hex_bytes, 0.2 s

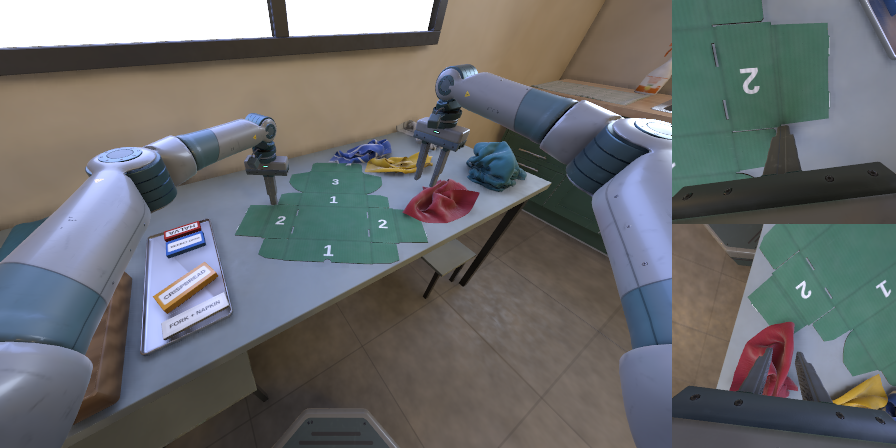R 281 378 609, 0 100 0, -67 0 74, 42. L -227 496 653, -4 100 0, -100 -4 0, 0. Base. Head 0 43. Camera 509, 0 68 73, 100 0 0

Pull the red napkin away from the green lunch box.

7CF85DA147FF7EE7AAAB0800800800800800800FFF800800800800800
